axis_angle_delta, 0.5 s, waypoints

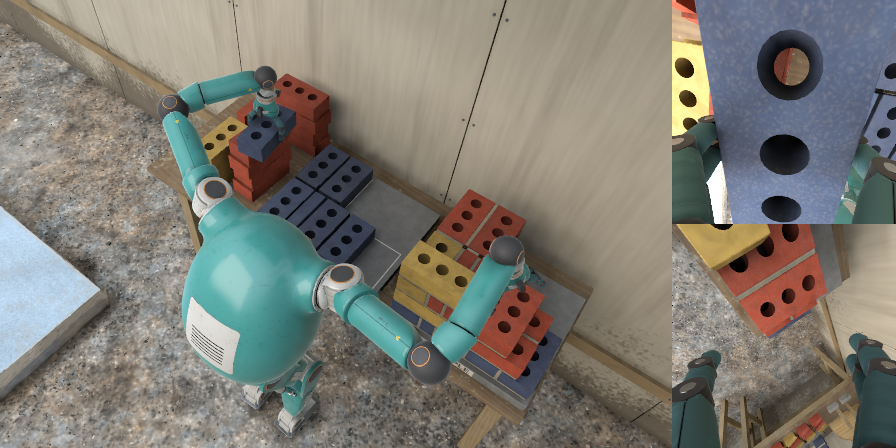R 309 -595 467, 26 -26 -93, 85 -39 35, 126, tips 0 -75 146, 12 74 147, -12 74 147. L 459 387 329, 0 6 -100, 12 -99 -6, 96, tips 0 60 145, 12 -53 147, -12 -53 147. Base. Camera -550 -620 1704, 49 34 -80, 61 -80 4

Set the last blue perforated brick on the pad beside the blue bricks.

right position: -0.1 -0.1 0.0; rotation: 0.49 -0.87 -0.02 0.1
left position: -2.5 -19.3 0.8; rotation: 0.00 0.05 -1.00 2.9; gripper: 8.1; thumb: 0.0 -3.9 -0.3; index: 0.0 3.1 -0.3; middle: 0.0 3.2 -0.3
base: 0.0 0.0 0.0
